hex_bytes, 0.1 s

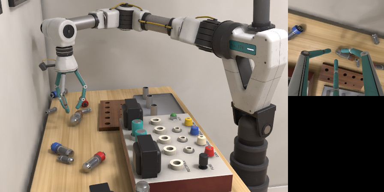R -284 485 1210, 1 100 0, 11 0 99, 41, tips 0 -27 199, 23 14 199, -23 14 199. Base. Camera 570, 0 34 94, 100 1 0

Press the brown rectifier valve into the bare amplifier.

80480180E7FF80A7EEC41800800800800800800800800800800800800
